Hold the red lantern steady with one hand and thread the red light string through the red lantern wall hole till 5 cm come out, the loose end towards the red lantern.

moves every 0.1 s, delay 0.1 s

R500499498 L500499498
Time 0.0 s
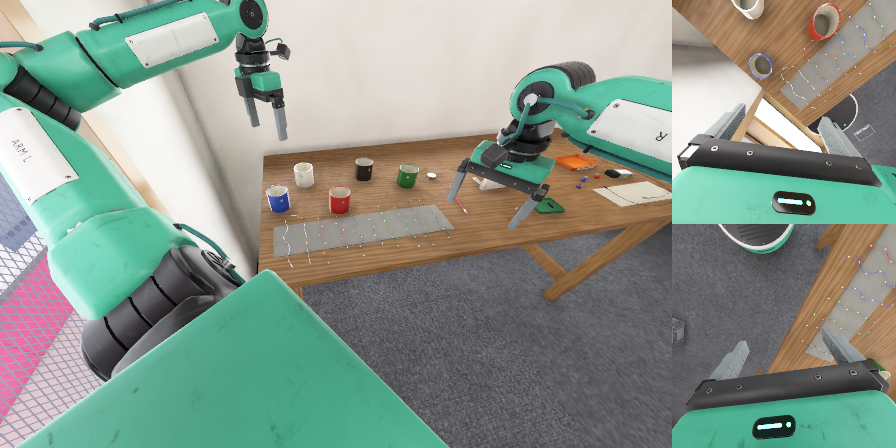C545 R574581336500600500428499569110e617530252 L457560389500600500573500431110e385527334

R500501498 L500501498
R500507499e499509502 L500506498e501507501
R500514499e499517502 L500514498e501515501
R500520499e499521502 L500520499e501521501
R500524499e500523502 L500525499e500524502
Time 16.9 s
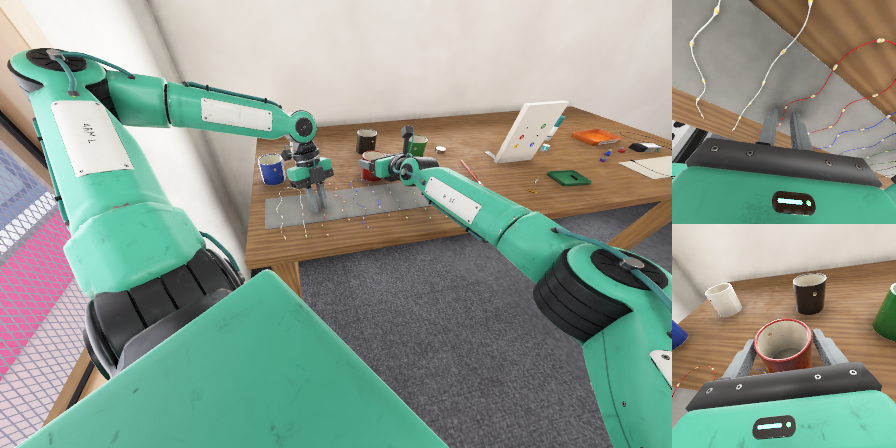C545 R529595417461531586591500541075e580566281 L488606368520594472581500559020e396527345

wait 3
L500502497
L501501497500499500480
L501500497
L501500497500500499500
hold
hold
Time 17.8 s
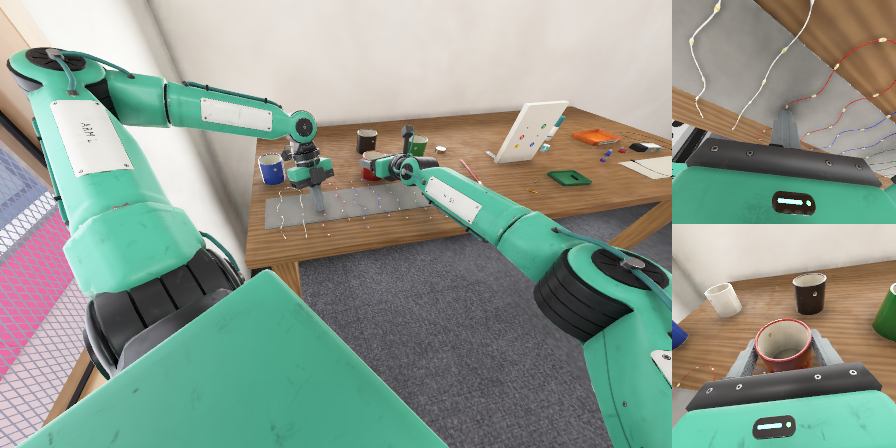C545 R530595417461531586591500541074e580566281 L488606368520594473580500560000e396527345

L500494498
L500486498
L501471499
L501459501
L501451503500500499500
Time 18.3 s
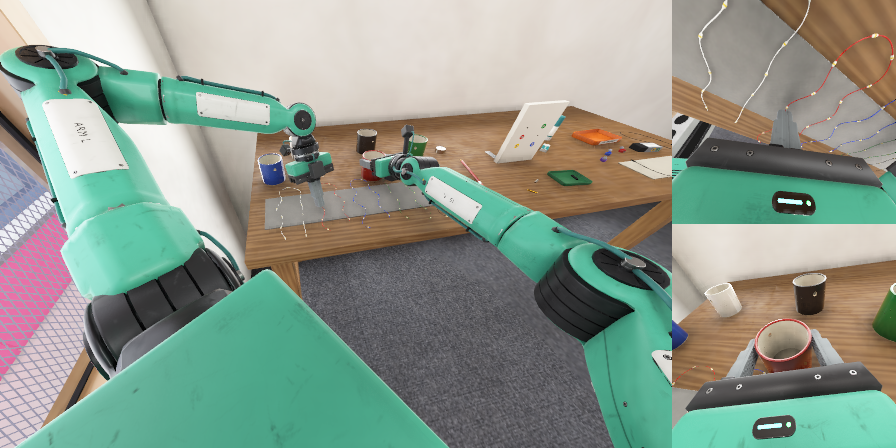C545 R530595417461532586591500541074e580566281 L488600367521594472580500560000e395526343

L502449507500500498500
L504452516500500498500
L507457527500499498500
L510468537500499498500
L512477544500499498500
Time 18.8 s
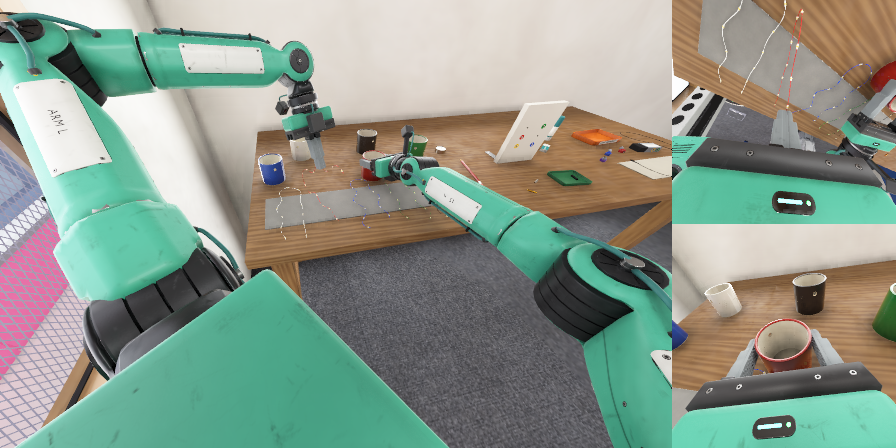C545 R530595417461532586591500541074e580566281 L490574375524593473580497560000e398517341

L512484549500497498500
L513489550501496498500
L513493551501496497500
L513495551501495497500
L513499551501493498500e538508523
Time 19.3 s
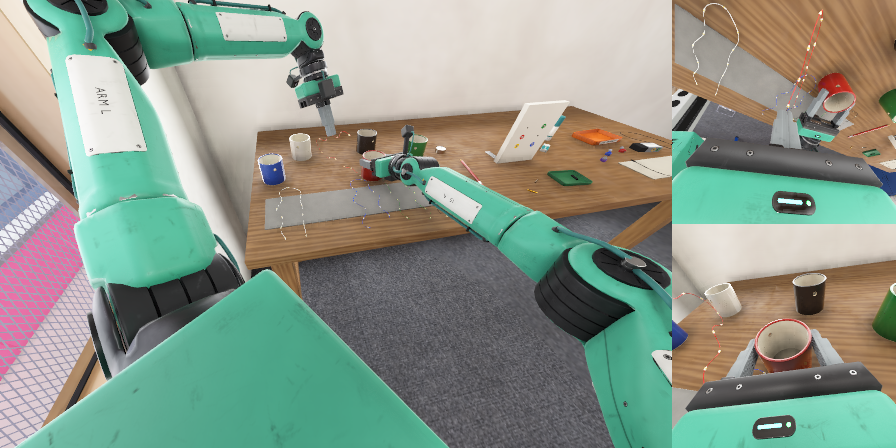C545 R530595417461531586591500541074e580566281 L498566402529592473577494564000e416511350

L513502552501491498500e537518525
L513506552501490497500e538522524
L512510551502489497500e541522522
L512516548502488497500e541524520
L510523542502488497500e534531519
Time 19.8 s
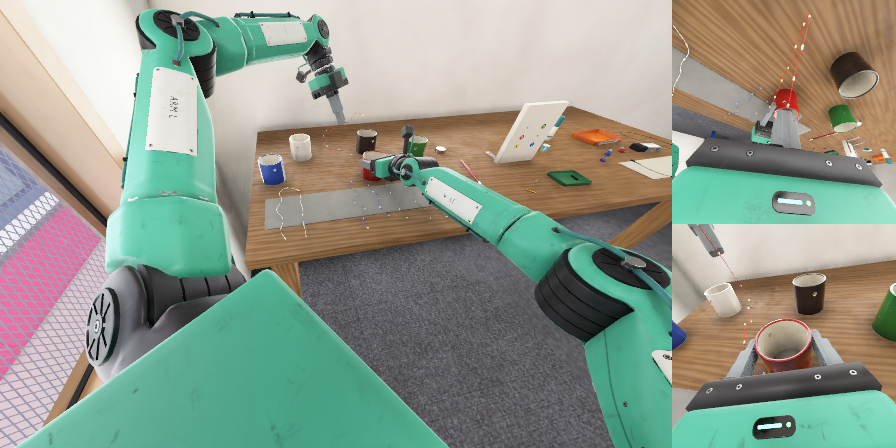C545 R530595417461532586591500541074e580566281 L505568431537590479565491575000e437519361

L501531525502491497500e509529511
L491535506502493498500e486518504
L486534492
L487531485501497499500
R499499497 L490527484
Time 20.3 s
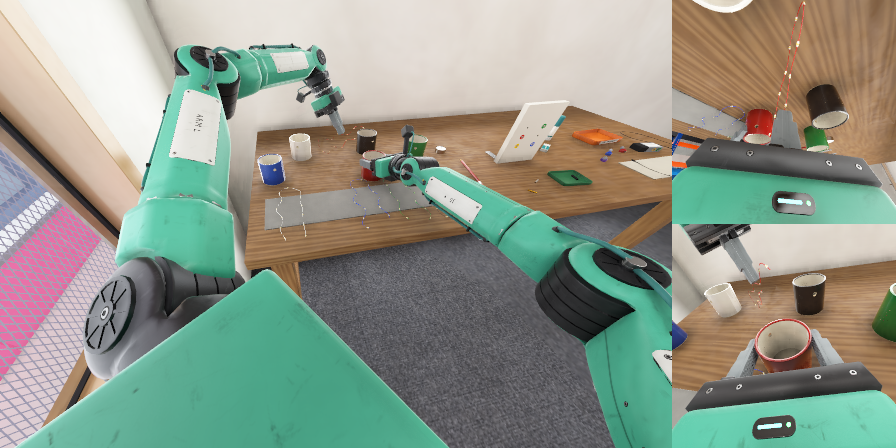C545 R530595417461532587591500541074e580565281 L505585441543589486553487584000e438529366

L492522485
L494516489
L496509493
L498503496
hold
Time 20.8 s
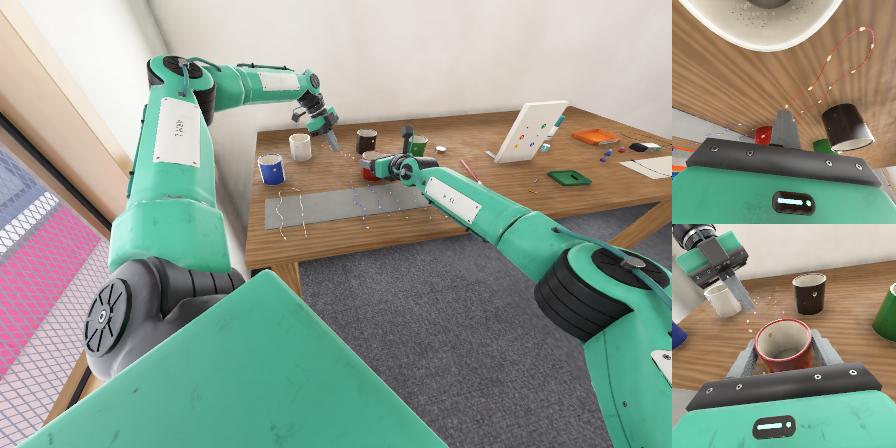C545 R529595417461531587591500541074e580566281 L501596436544589488552486584000e427532364

hold
hold
L503498500500499500500
L506498502
L508499503500498500500
L507498503
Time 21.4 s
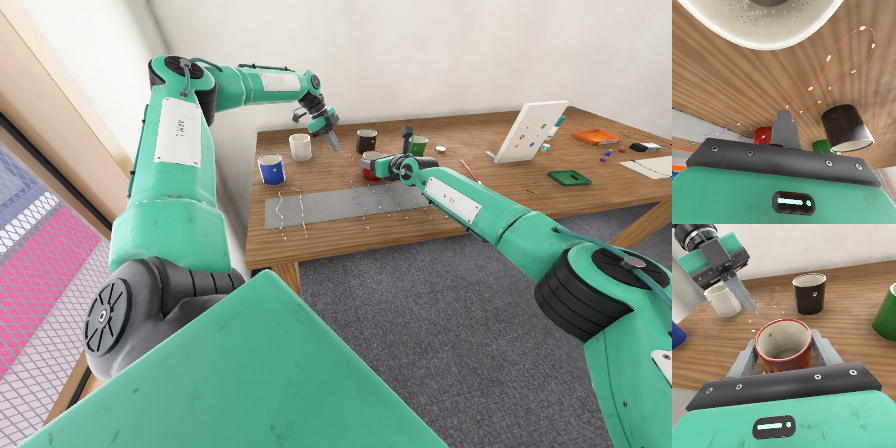C545 R529595417461531587591500541074e580566281 L502596436544589488551486585000e428532364

L504498501501499500500
hold
hold
hold
L501498498
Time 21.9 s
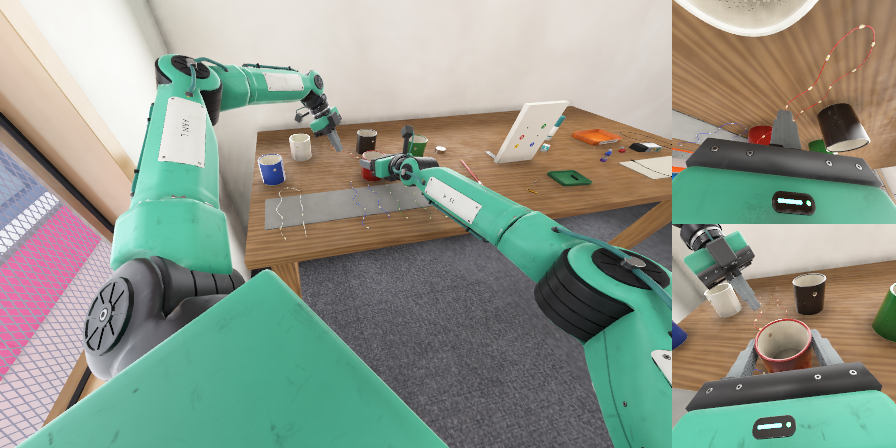C545 R529595417461531587591500541074e580566281 L504596438544589489549486586000e430532365

L502499497
L504499496
L506499496
L506499496500499500500
L505499496500497500500
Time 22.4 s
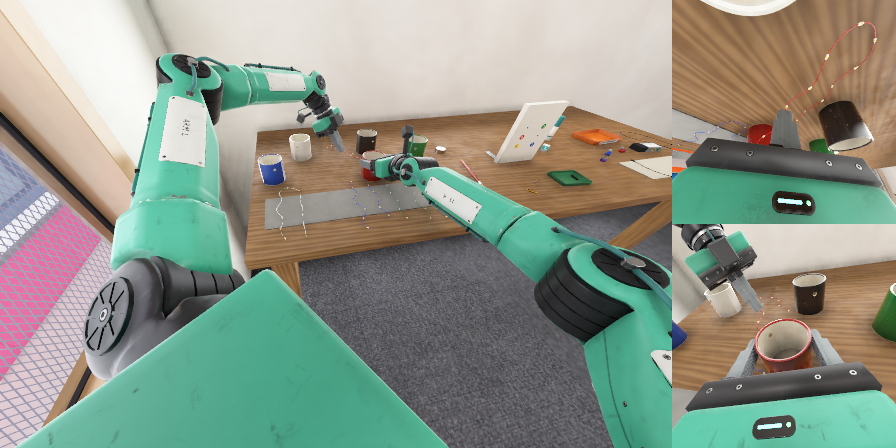C545 R529595417461531587591500541074e580566281 L506597437544589489549486586000e431532365

L505499494500494500500
L506499491500490500500
L506498489500487500500
L505498488500486500500
L504498487500487500500
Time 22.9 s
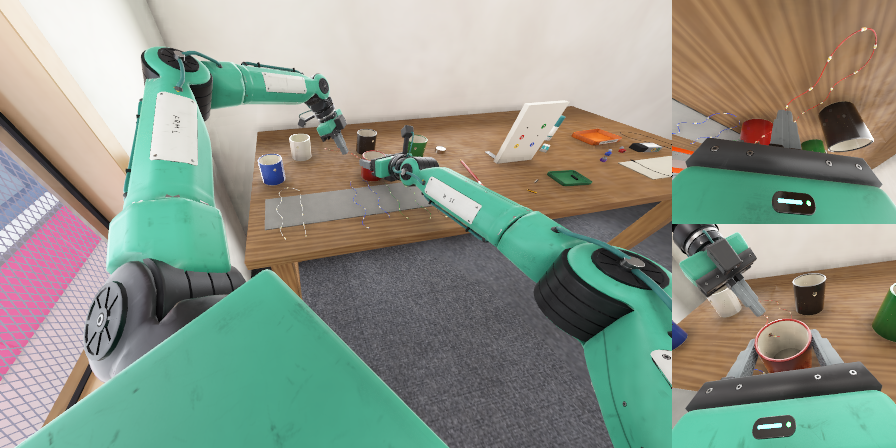C545 R529595417461531587591500541074e580566281 L509597433545589497534486593000e427529363

L504498486500488500500
L504497486500488500500
L504497487500489500500
L504497487500491500500
L504496486500492500500
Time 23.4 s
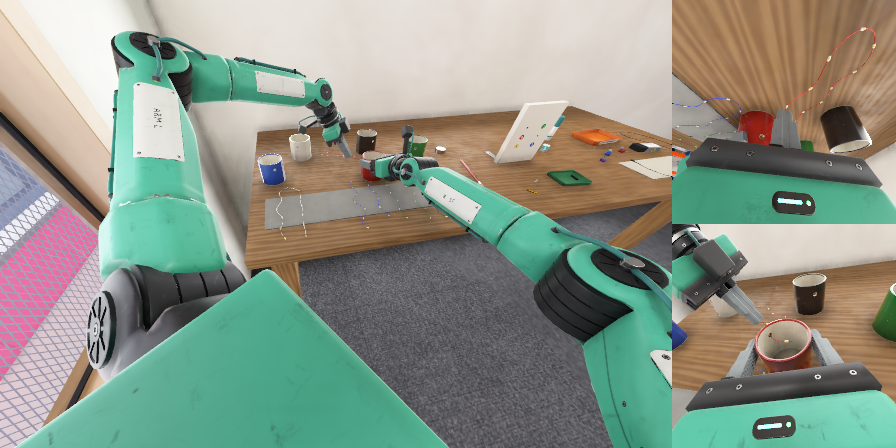C545 R529595417461531587591500541074e580566281 L511596426545589507512486598000e422524359

L505496487500493500500
L505496488500495500500
L505497491500497500500
L503498494500498500500
L502498497
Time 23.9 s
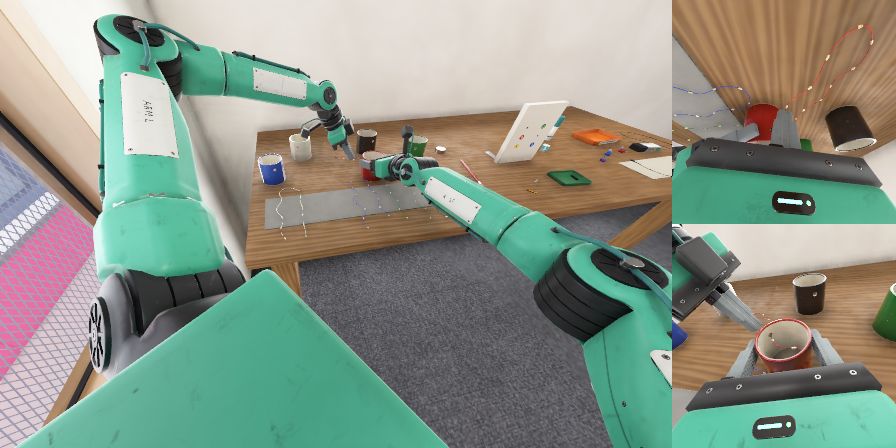C545 R529595417461531587591500541074e580566281 L514595421544589511502486599000e421519357

hold
hold
hold
L499499498500500500520
hold
hold
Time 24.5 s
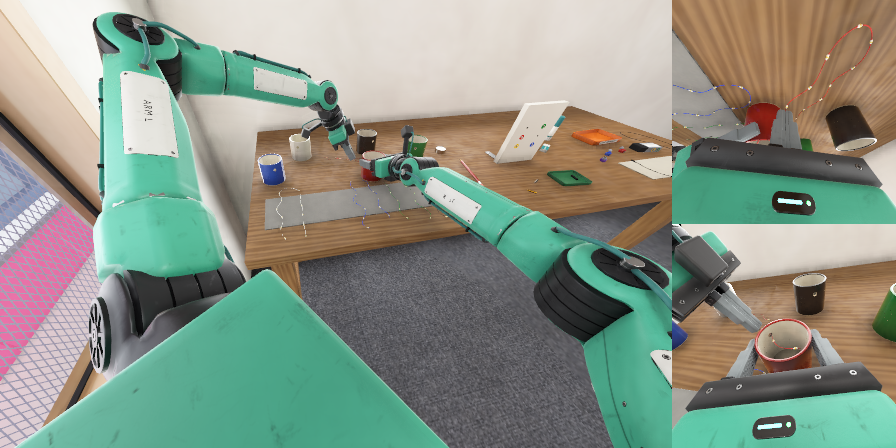C545 R529595417461531587591500541074e580566281 L514595421544589512501486599008e421519356

hold
L499495498
L496489498
L492480497500500500508
L488470495
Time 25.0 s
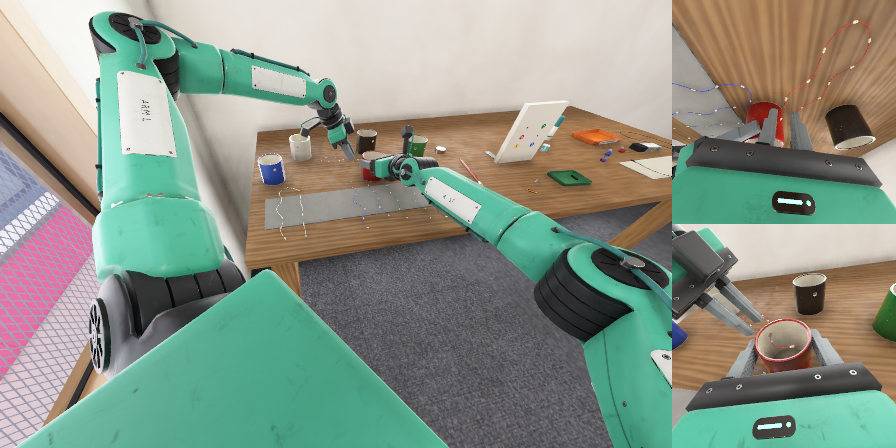C545 R529595417461531587591500541074e580566281 L513593421544589512501486599020e420518356

L487461495500500500512e489490489
L487456495
L490460496500500500503
L493471497
L497483498
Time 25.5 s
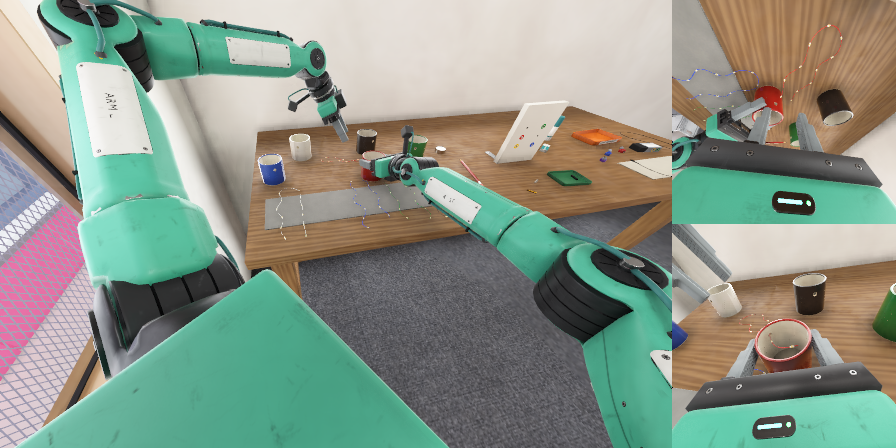C545 R529595417461531587591500541074e580566281 L507574419544589512501486599039e413514350

L499493498
hold
hold
hold
R500499498500500501522
hold
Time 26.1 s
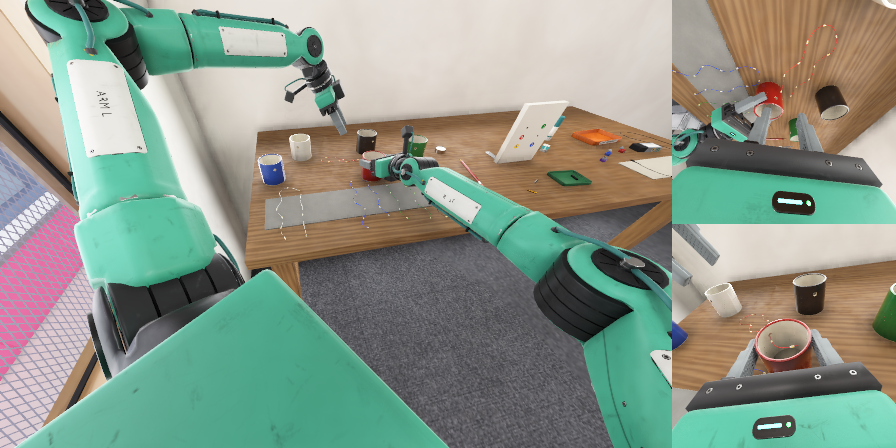C545 R529595417461531587591500541074e580566281 L506570419544589511501487599039e413513349

hold
hold
R500494496
R501489494
R503481491
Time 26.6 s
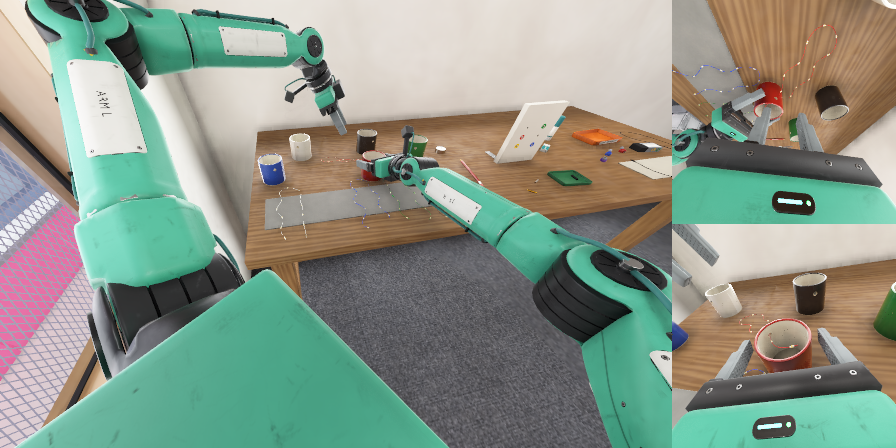C545 R529595417461531586591501541096e580566281 L506570418544589511501487599039e413513349

R505473487500500499503
R506467484500500499506
R507464481
R507469481e512461489
R505478485e506471492
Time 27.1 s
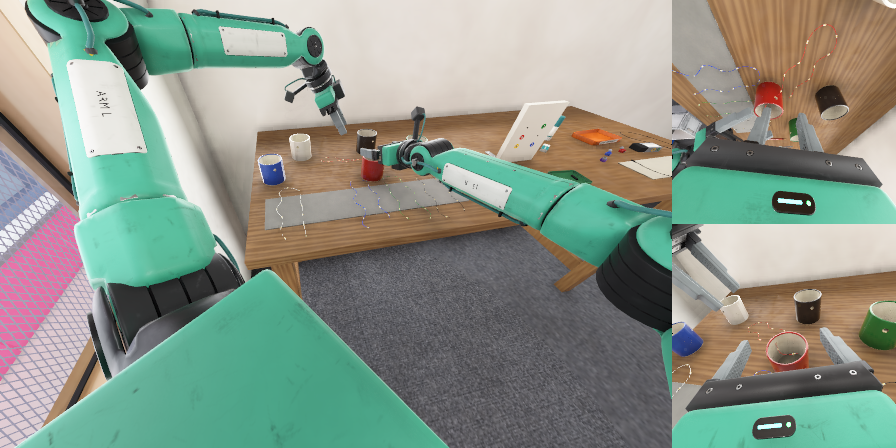C545 R532580411461531586591500541102e588548277 L506570418544589511501487599039e413513349

R502487490e504489496
Re502500499
R500498497500500500503e501504500
Re501506500
hold
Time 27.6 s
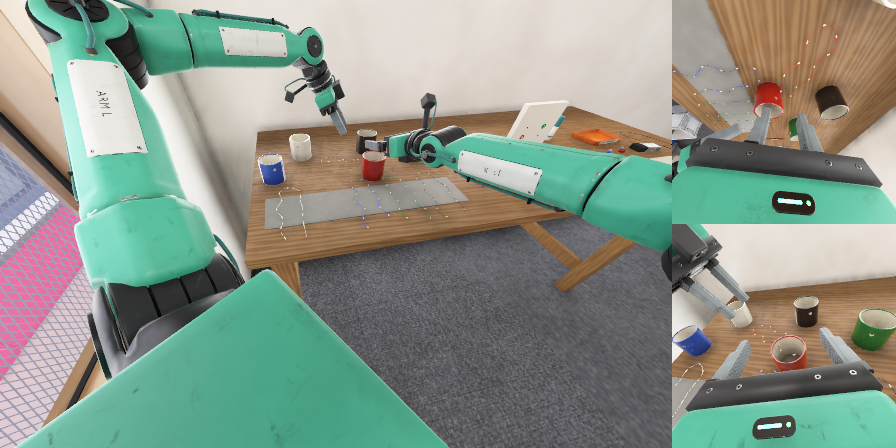C545 R534574407461532586591500541105e590538274 L506570419544589511501487599039e413513349

hold
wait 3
R499498497
hold
R499499497
hold
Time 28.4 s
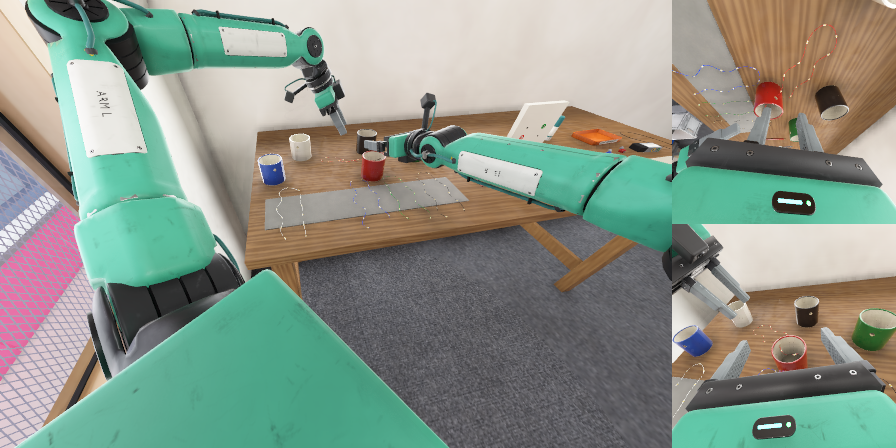C545 R534574407461532586591500542105e590538274 L506570419544589511501487599039e413513349

hold
hold
hold
hold
hold
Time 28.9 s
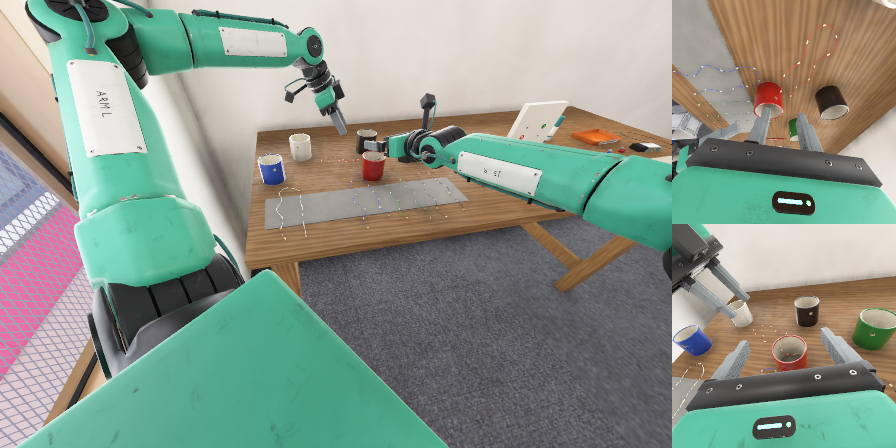C545 R534574407460532586591500542105e590538274 L506570419544589511501487599039e413513349

hold
hold
hold
hold
hold
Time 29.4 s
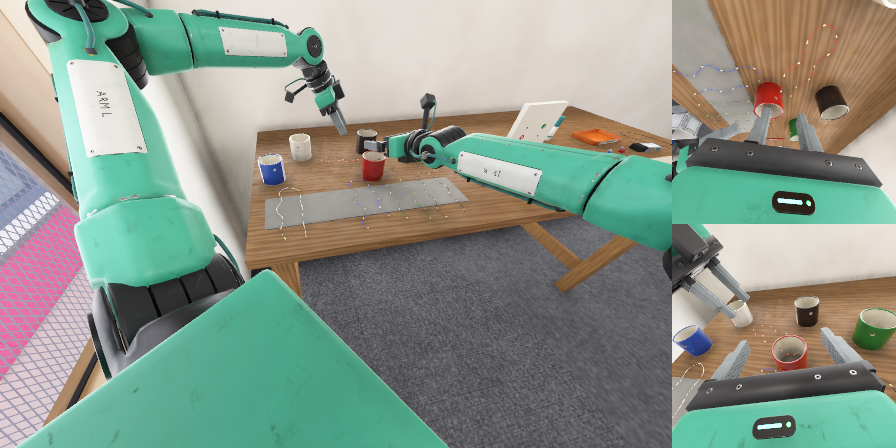C545 R534574407460532586591500542105e590537274 L506570419544589511501487599039e413513349

done
